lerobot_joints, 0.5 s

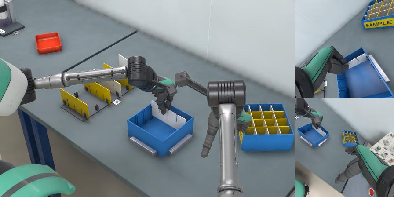R joints 95 70 -69 107 -94 78 -150, 521 -263 1026, -15 11 -98, 98 18 -13, 96, tips 15 -12 123, 21 106 124, 4 106 125, -13 107 122, -28 104 102. L joints 78 12 -66 71 32 -78 56, 661 8 883, 2 1 -100, -100 -6 -2, 0, tips 15 -38 124, 17 -50 125, 6 -45 62, -10 -43 56, -22 -41 51. Torso joints 213. Base. Camera -129 -658 1739, 57 54 -62, 67 -74 -2
{"right_j1.pos": 95.1, "right_j2.pos": 69.5, "right_j3.pos": -68.6, "right_j4.pos": 106.7, "right_j5.pos": -93.7, "right_j6.pos": 77.6, "right_j7.pos": -150.2, "right_grip.pos": 100, "right_thumb_x.pos": 14.9, "right_thumb_y.pos": -12.0, "right_thumb_z.pos": 123.1, "right_index_x.pos": 21.1, "right_index_y.pos": 105.7, "right_index_z.pos": 124.2, "right_middle_x.pos": 4.0, "right_middle_y.pos": 106.3, "right_middle_z.pos": 125.3, "right_ring_x.pos": -12.5, "right_ring_y.pos": 106.7, "right_ring_z.pos": 121.6, "right_little_x.pos": -28.1, "right_little_y.pos": 104.4, "right_little_z.pos": 102.2, "left_j1.pos": 77.7, "left_j2.pos": 12.1, "left_j3.pos": -66.2, "left_j4.pos": 71.1, "left_j5.pos": 32.0, "left_j6.pos": -78.3, "left_j7.pos": 55.9, "left_grip.pos": 0, "left_thumb_x.pos": 15.5, "left_thumb_y.pos": -38.5, "left_thumb_z.pos": 124.5, "left_index_x.pos": 16.9, "left_index_y.pos": -50.3, "left_index_z.pos": 125.2, "left_middle_x.pos": 6.1, "left_middle_y.pos": -44.8, "left_middle_z.pos": 62.5, "left_ring_x.pos": -10.1, "left_ring_y.pos": -43.1, "left_ring_z.pos": 56.1, "left_little_x.pos": -21.7, "left_little_y.pos": -41.4, "left_little_z.pos": 51.2, "t1.pos": 213.5, "forward.pos": 0.0, "left.pos": 0.0, "turn_left.pos": 0.0}

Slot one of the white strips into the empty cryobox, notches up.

{"right_j1.pos": 95.1, "right_j2.pos": 69.5, "right_j3.pos": -68.7, "right_j4.pos": 106.6, "right_j5.pos": -93.7, "right_j6.pos": 77.5, "right_j7.pos": -150.3, "right_grip.pos": 100, "right_thumb_x.pos": 14.9, "right_thumb_y.pos": -12.0, "right_thumb_z.pos": 123.1, "right_index_x.pos": 21.1, "right_index_y.pos": 105.6, "right_index_z.pos": 124.3, "right_middle_x.pos": 3.9, "right_middle_y.pos": 106.3, "right_middle_z.pos": 125.3, "right_ring_x.pos": -12.6, "right_ring_y.pos": 106.7, "right_ring_z.pos": 121.6, "right_little_x.pos": -28.2, "right_little_y.pos": 104.3, "right_little_z.pos": 102.2, "left_j1.pos": 76.3, "left_j2.pos": 11.9, "left_j3.pos": -66.8, "left_j4.pos": 69.9, "left_j5.pos": 30.9, "left_j6.pos": -76.3, "left_j7.pos": 56.3, "left_grip.pos": 0, "left_thumb_x.pos": 18.5, "left_thumb_y.pos": -50.5, "left_thumb_z.pos": 120.5, "left_index_x.pos": 17.8, "left_index_y.pos": -45.3, "left_index_z.pos": 123.1, "left_middle_x.pos": 6.1, "left_middle_y.pos": -44.8, "left_middle_z.pos": 62.5, "left_ring_x.pos": -10.4, "left_ring_y.pos": -42.7, "left_ring_z.pos": 55.8, "left_little_x.pos": -21.3, "left_little_y.pos": -41.4, "left_little_z.pos": 51.1, "t1.pos": 213.5, "forward.pos": 0.0, "left.pos": 0.0, "turn_left.pos": 0.0}
